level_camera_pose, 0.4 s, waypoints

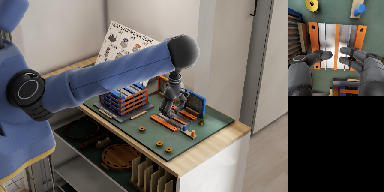R 147 1207 1807, 0 100 -1, -72 0 -69, 19, tips 0 -21 159, 15 20 161, -15 19 160. Camera 1247, 0 52 85, 100 0 0
R537802702500600499428500431019t500500500i500500500m500500500

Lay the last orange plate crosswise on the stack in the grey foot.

R537806701500600499427499431019
